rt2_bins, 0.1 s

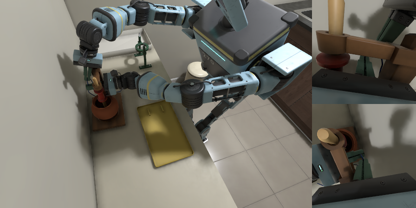R 734 -185 231, 36 4 -93, 90 -27 34, 2. L 744 -164 191, 97 -26 0, -26 -97 0, 3. Base. Camera 716 418 765, -30 -49 -82, -88 48 3

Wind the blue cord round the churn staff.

0 130 128 128 127 128 128 254 128 128 128 128 128 128 255 128 128 128
